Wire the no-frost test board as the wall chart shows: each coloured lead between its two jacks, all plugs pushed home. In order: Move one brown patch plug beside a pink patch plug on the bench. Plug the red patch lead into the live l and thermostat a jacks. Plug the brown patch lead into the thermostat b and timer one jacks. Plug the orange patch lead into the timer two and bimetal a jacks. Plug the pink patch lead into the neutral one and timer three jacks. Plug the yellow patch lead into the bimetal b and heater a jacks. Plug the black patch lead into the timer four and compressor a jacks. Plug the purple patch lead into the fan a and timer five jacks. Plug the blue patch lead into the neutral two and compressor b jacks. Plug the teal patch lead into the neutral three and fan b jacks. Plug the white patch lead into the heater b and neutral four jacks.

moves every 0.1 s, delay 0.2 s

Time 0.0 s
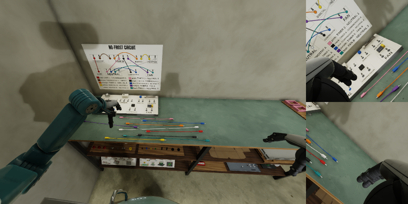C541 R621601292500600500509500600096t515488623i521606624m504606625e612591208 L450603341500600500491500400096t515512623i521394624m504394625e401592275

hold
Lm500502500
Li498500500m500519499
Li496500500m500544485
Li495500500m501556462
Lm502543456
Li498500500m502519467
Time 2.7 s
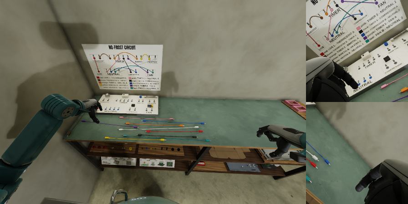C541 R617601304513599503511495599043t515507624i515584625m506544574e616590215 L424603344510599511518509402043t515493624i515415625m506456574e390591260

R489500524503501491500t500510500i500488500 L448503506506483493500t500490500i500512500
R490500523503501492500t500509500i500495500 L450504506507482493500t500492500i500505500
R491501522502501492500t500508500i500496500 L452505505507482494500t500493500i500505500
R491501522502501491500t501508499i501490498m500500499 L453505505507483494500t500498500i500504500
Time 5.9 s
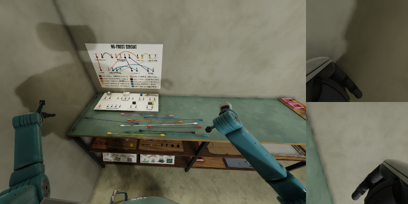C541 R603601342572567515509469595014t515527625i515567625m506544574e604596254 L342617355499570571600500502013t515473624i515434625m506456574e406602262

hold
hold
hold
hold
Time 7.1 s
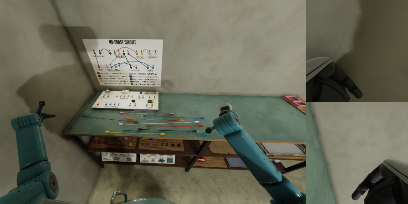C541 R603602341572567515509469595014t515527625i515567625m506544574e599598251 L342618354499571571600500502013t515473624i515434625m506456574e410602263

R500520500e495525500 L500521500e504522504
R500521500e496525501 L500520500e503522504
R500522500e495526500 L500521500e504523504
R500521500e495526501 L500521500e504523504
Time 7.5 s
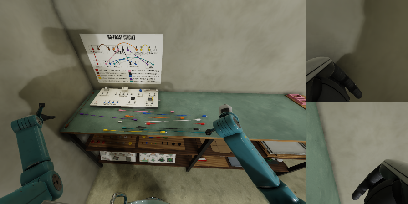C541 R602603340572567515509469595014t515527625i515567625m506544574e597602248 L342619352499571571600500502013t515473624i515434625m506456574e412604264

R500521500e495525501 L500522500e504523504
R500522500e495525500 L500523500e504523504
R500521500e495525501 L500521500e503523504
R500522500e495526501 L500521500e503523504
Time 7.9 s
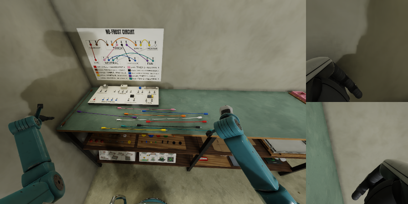C541 R602603338572567515509469595014t515527625i515567625m506544574e595603246 L342619350499571571600500502013t515473624i515434625m506456574e413604263

R500522500e495526501 L500522500e503523505
R500522500e494526501 L500522500e504523505
R500521500e494526501 L500521501e504523505
R500521500e494526501 L500521500e504523505
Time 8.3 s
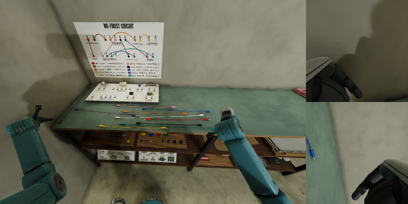C541 R602603335572567515509469595014t515527625i515567625m506544574e592604244 L341619348499571571600500502013t515473624i515434625m506456574e415604263

R500521500e493527500 L500521500e504523505
R500519500e491527501 L500519500e504523506
R500515500e491526503 L500515500e504523507
R500509500e491519503 L500509500e504516507
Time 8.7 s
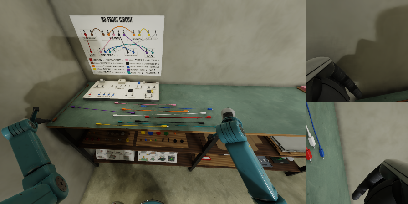C541 R602603333572567515509469595014t515527625i515567625m506544574e589606241 L341619345499571571600500502013t515473624i515434625m506456574e416605262

R500503500e492510501 Le503507505
hold
hold
hold
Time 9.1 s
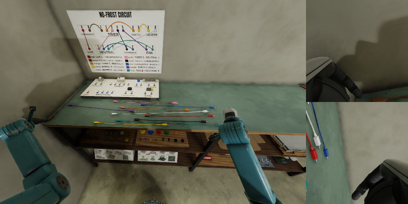C541 R602600331572567515509469595014t515527625i515567625m506544574e586609240 L341616344499571571600500502013t515473624i515434625m506456574e417606263

hold
L499502501i500499500
L494507509500499500500t500497500i500501500
L489512519t501493499i501505499m500500498
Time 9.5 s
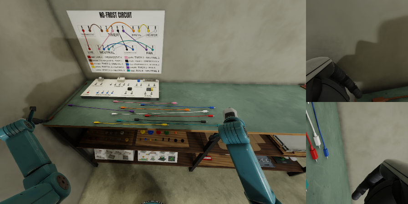C541 R602601331572567515509469595014t515527625i515567626m506544574e585609240 L341617344499571571600500502013t515473624i515434625m506456574e418606263

L486516523500498500500t500499500i500499500m500500501
L486517522t500496499i500503499m500500499
L490515519t499501501i499499501m500500501
L493515516t500498500i500501500
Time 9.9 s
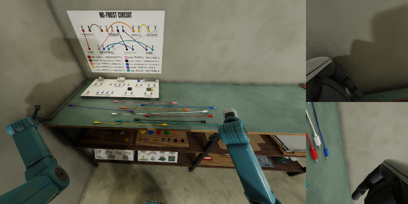C541 R602601331572567515509469595014t515527625i515567625m506544574e585609240 L336622351498571571600500504009t515470624i516436625m506456574e415603268

L496515512500499500500t501493499i501506499m500500498
L497514509t500501500i500499500m500500501
R499500500 L498511505i499496501m500500501
Lt497502500i499496501
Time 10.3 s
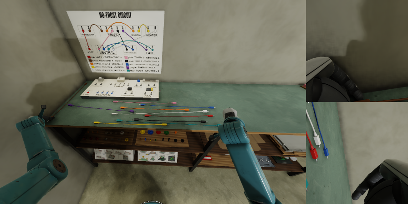C541 R601601331572567515509469595014t515527625i515567625m506544574e585609241 L334627357497570571600500505003t517466624i516441624m506456573e412599273

Lt498496499i500501500m500499499
Lt499490497i501506498m500500497
Lt499488497i501508498m500500497
Lm500500497
Li501507498m500500497
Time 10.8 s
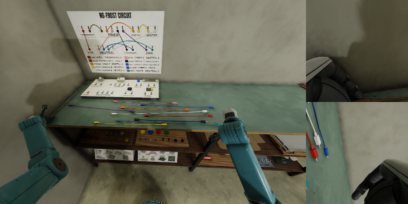C541 R601601331572567515509469595014t515527625i515567625m506544574e585609241 L333627358496570571600501505001t518466623i516442624m507457572e412598274

Lt498488496i501507497m500500497
hold
Lm500500497
hold
L503504502
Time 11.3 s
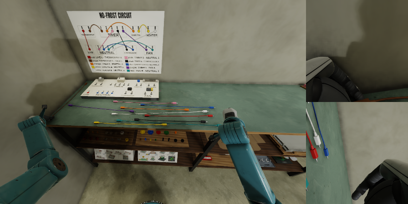C541 R601601331572567515509469595014t515527625i515567625m506544574e585609241 L333627358496570571600501505000t518465623i516443623m507457568e412598274

L509494503m500499497
L514480506499503501500
L515466509499508505500t499492498i501508498
L514459512498512508500t500497499i501504499m500499499
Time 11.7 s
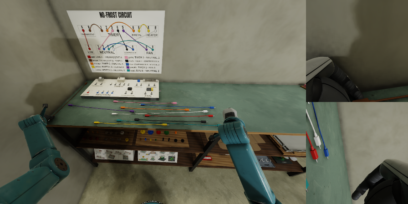C541 R602601331573567515509469595014t515527625i515567625m506544574e586609240 L336626358497571571600500505000t516464623i516442624m507456564e414599274

L513456516498514510500t500497500i500503500
L514454519499516511500t500498499
L514453519499516512500t501497499m500500501
L515452516498516512500t501495499i501505499
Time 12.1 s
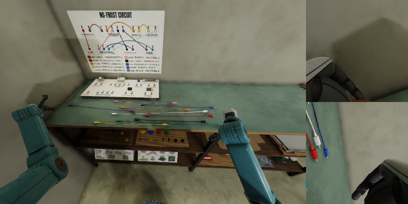C541 R602601331573567515509469595014t515527625i515567625m506544574e586609240 L342609364500572569598512488002t516465624i516441625m507455563e413598274

L516450512498516511500t501493499i501506498
L517449509499516511500t501495499i501505498
L517448507499515511500t501494499i501506498
L517447506499515510500t501493498i501508498m500500499
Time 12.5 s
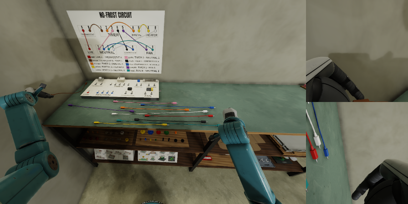C541 R602601331572567515509469595014t515527625i515567625m506544574e585609240 L348588370503574567590528466001t516464624i516441625m507455564e407594276

L518447505498515510500t501494498i501506498
L519448504498515510500t500493497i501507497
L521449503499514510500t500494498i501506498
L524450501499514510500t500495499i500504499
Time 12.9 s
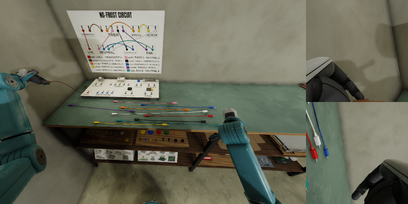C541 R602601331573567515509469595014t515527625i515567625m506544574e585609240 L356567373505576564575539447001t517465624i516442625m507455563e399586278

L527451500499514510500t500496499i500503499
L528451500498514510500m500500501
L528452500498514509500
L530454500499513509500t501495498i501505498
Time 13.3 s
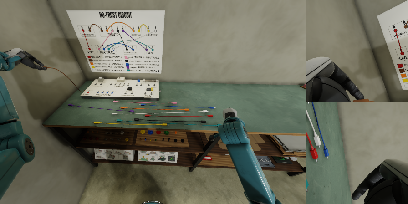C541 R602601331573567515509469595014t515527625i515567625m506544574e585609240 L366546373506579562557548433001t517465624i516441625m507455563e394576282

L534458499499512508500t501493498i501507498
L539463498499511508500t501495499i501505499m500500499
L544468497499510507500
L548472497499510506500t500496499i500504499
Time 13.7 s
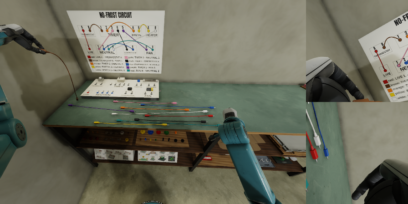C541 R602601331573567515509469595014t515527625i515567625m506544574e585609240 L380528373506581558537552423001t517464624i516442624m507455564e392564288

L549473497499509506500t500495498i500506498m499500500
L549474497499509506500t501493498i501507498
L549474497499509506500t501492497i501508497
L550477497500508505500t501490497i502509497
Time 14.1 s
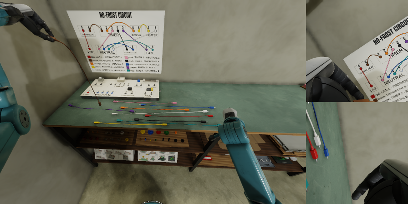C541 R602601331573567515509469595014t515527625i515567625m506544574e585609240 L399516371506583556521554419001t517465624i516442625m507455563e395556294

L551483496500507504500t501495498i501505498
L553490496499506504500t500494498i501506498
L555496496499505503500t500495499i500505499
L556499496500504502500t500495499i500504499
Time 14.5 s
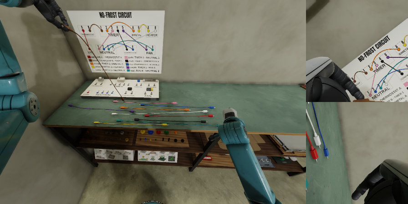C541 R602601331573567515509469595014t515527625i515567625m506544574e585609240 L420508370506583555509554417001t517465624i516442624m506455563e403548301

L556500495500504502500t501494498i501506498
L555500495500503502500t501492498i501508497
L556500495499503502500t501491497i502509497
L556500496499504502500t500493498i501507498
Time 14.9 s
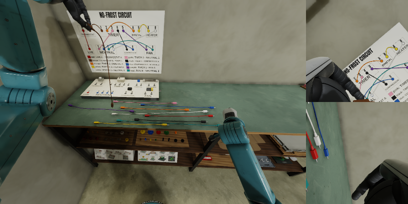C541 R602601331573567515509469595014t515527625i515567625m506544574e585609240 L443507368506584554502554416001t517465624i516442625m506455563e413546306

L556500496500504502500t500491497i501508497
L554500495500504502500t501493498i501507498
L553500495500503502500t500497499i500504499e528488504
L550500494500503502500t501495498i501505498e519483502
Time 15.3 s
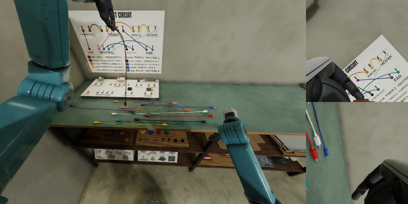C541 R602601331573567515509469595014t515527625i515567625m506544574e585609240 L467507366505584553496554416001t517464624i516442625m506455563e427543310

L544500493t500496499e513481501
L539500493t501494499i501506498e511480500
L537500493t501492498i501507498e510478499
L537500493t501490497i501508497e511477498
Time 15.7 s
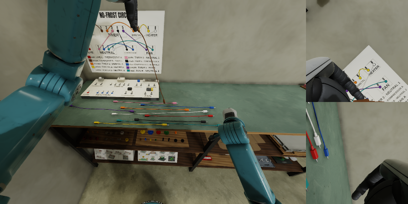C541 R602601331572567515509469595014t515527625i515567625m506544574e585609240 L484507364505585553492553416001t517465624i516442624m506455563e435536311

L536500493t501490496i502510496e512476497
L536500493t501489496i502511496e513475496
L536500493e516475495
Re500501500 L537500493e519476493
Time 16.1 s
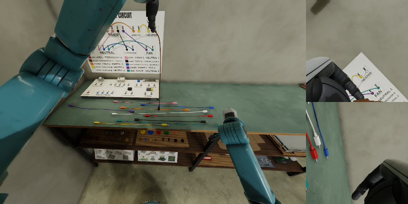C541 R602601331573567515509469595014t515527625i515567625m506544574e585609240 L502508361505585553492553416001t518464624i516442624m506455563e440528311

L537499492e521476492
L536500492e522479491
L536500493e527484491
L536500493e527484489
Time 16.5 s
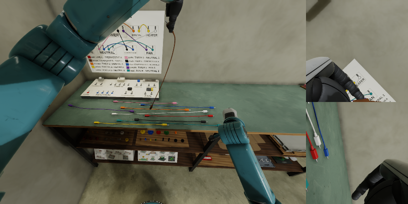C541 R602601331573567515509469595014t515527625i515567625m506544574e585609240 L517507358505585553492553416000t518464624i516442624m506455563e448517308

L537499492t500491497i501509497e528481486
L536500492t500492498i501508498e528481484
L536500493t500491497i501509497e529482482
L528500495t501489497i502511496e523485484
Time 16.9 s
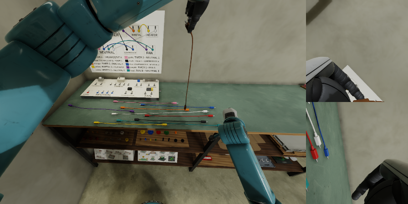C541 R602601331573567515509469595014t515527625i515567625m506544574e585609240 L532507355505585553492553416001t518464624i516442624m506455563e459509303

L514499497
Lt501488496i502512496
Lt500492498i501508498
Lt500496499i500504499
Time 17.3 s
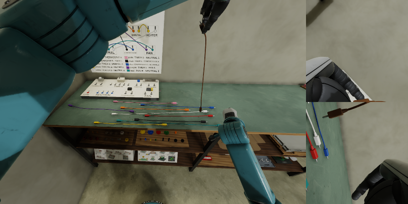C541 R602601331572567515509469595014t515527625i515567625m506544574e585609240 L541507353505585553492553416001t518464624i516442624m506455563e468504297

hold
Lm500500501
B502496500
B504489501
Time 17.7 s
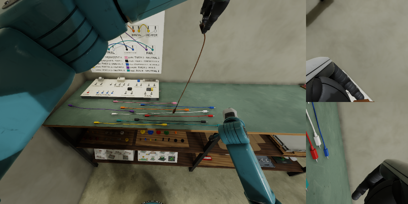C541 R602601331572567515509469595014t515527625i515567625m506544574e585609240 L541507353505585553492553416001t518465624i516442625m506455563e468504297

B507482501
B509475502
B512468502
B514462502
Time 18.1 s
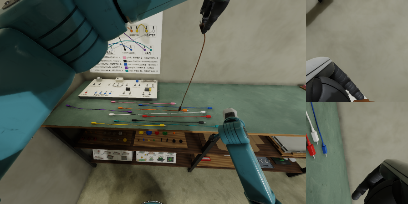C541 R602601331573567515509469595014t515527625i515567625m506544574e584609240 L541507353505585553492553416001t518465624i516442625m506455563e466504297

B516456503
B518451503
B520447503
B522443504
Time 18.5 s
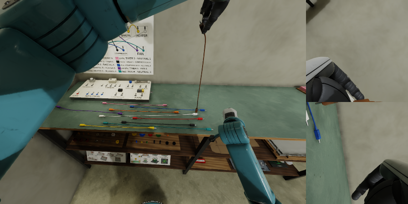C541 R602601331573567515509469595014t515527625i515567625m506544574e583609240 L541507353506585553492553416001t518465624i516442625m506455563e465504297

B523439504
B524436504
B524435504
B525434504
